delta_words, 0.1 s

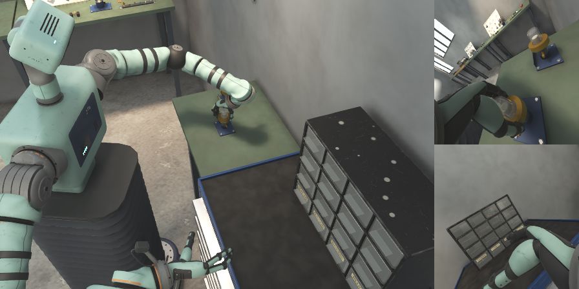R -44 765 428, 46 19 87, 89 -3 -46, 81, tips 13 -10 103, 18 89 104, 3 90 105. L -8 1003 1142, 0 100 0, 84 0 -55, 45, tips 15 -10 105, 18 -70 105, 4 -67 105. Base. Camera 1069, -3 71 70, 100 4 0

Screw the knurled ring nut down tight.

R away 1 tipaway 0 L right 2 up 1 away 3 cw 1 close 14t498495500i500503500m501503499 B500500500
